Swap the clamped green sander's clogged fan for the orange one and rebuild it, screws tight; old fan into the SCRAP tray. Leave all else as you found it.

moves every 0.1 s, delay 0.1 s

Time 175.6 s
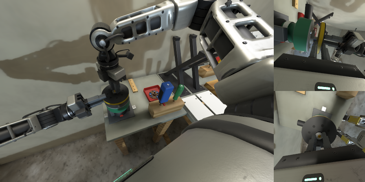C547 R474577319499600501576501435021e544508331 L464581312588500548500400500014e384547231 E470548

R500500500500500500479
hold
hold
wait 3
R500501501 L500501499
R500503501 L500503499
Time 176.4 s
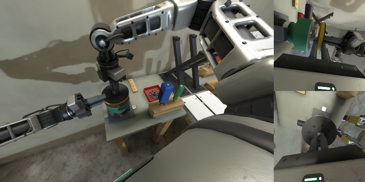C547 R474577319499600501576501435009e544508331 L464581312588500548500400500014e384547231 E470548

R500505500 L500505500
R500505500e499500500 L500505500
Re498498499
hold
hold
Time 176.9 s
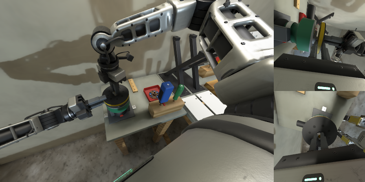C547 R474579319499600500576501435009e544508331 L464583312588500548500400500014e384548231 E470548

hold
R500501500 L500502500
L500504500
R500501500 L500505500
L500504500
hold
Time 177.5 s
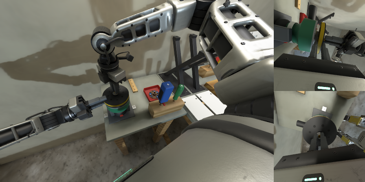C547 R474579319499600501576501435009e543508331 L463585312587500548500400500014e384549231 E470548

hold
R500502500
R500503500500500500512
hold
R500501500
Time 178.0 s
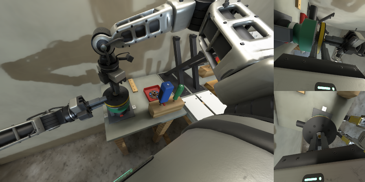C547 R474580319499600501576501435021e543508331 L464585312588500548500400500014e384550231 E470548

hold
hold
hold
R500494500 L500499500500500500510
R502486500 L500498500500500500507
R508480500500502500500
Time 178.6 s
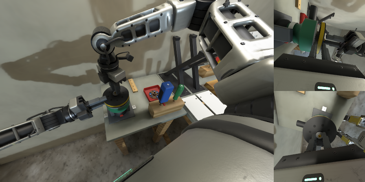C547 R474579319499600501576501435021e543508331 L464585312588499548500400500023e384550231 E470548

R516477500500505500540
R532479500500509500540 L495500497
R546484500499513500531 L488500493e495492493
R554486500499515500500 L482499490
R556487500500515499500 L479496490
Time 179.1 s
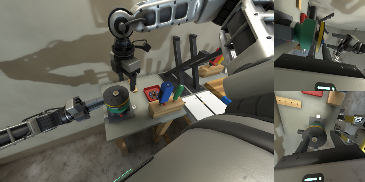C547 R490568319499600500565501424070e559505328 L460585310587500548500400500021e383548229 E470548

R556487500500515499500e557507478 L486485493
R556487500500516499500 L495472499500500500480
R556487500500516499500 L505459505
R553489500500514499500 L511450508
R540497500499511499500 L515449509e499471506
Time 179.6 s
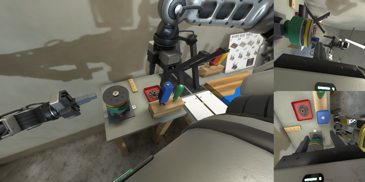C547 R521561320499600501540501408070e590511316 L457570309587500549500400500000e380540224 E470548

R527506500499507499500 L515456508e501474508
R514511500500504499500 L512469507e501483506
R505511500 L507481504500500500500e500492502
R501507500 L503491502
hold
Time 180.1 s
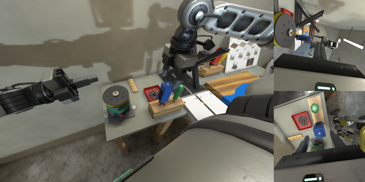C547 R531564320500600500531500405070e602521308 L463552312587500549500400500000e380529227 E470548

hold
hold
R499507500
R499515500500501500500
R500528500
R500539500
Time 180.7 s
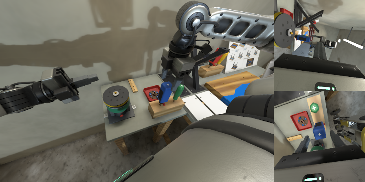C547 R531568320500600500531500405070e602522308 L463552312587500549500400500000e380529227 E470548

R500540500
R499535499
R500524500
R500514500
R500506500
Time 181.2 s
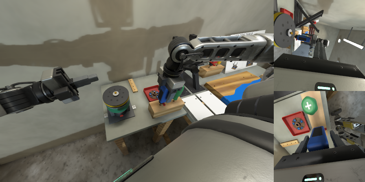C547 R531587319500600500530500405070e602526308 L463552312587500549500400500000e380529227 E470548

hold
hold
R500500500500500500460
R500500500500500500460
R500500500500500500460
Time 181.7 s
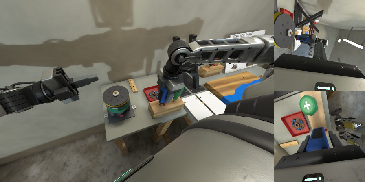C547 R531588319500600500530500405046e602526308 L463552312587500549500400500000e380529227 E470548

R500500500500500500490
R500500500500500500490
R500500500500500500490
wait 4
R500492500
R500483500
R500473500
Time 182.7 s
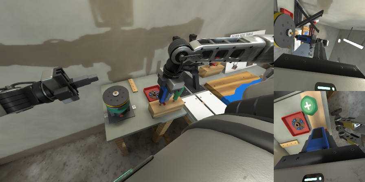C547 R531586319500600500530500405042e602526308 L463552312587500549500400500000e380529227 E470548

R500465500
R500463501
R498464500500501500500e497488502
R492467500500505500500e491482507
R483469500500511500500e484477513
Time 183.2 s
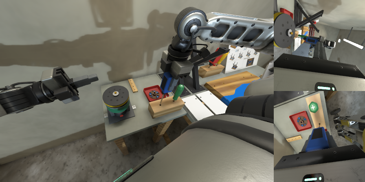C547 R530568319500600500529500404042e602522308 L463552312587500549500400500000e380529227 E470548

R467471499500522500500e471468521
R453473499500533500500e457459525
R445473499500537500500e449456522
R444472499500538501500e447459515
R444472499500539501500e446463509
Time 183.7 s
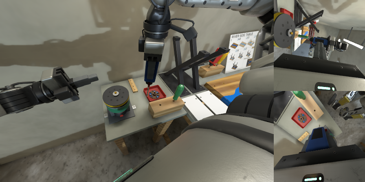C547 R508552319500600500476500403042e583503318 L463552312587500549500400500000e380529227 E470548

R444473499500539501500e445466503
R444473499500538501500e446469497
R448476499500536501500
R461488500500528500500
R476501501501518500500
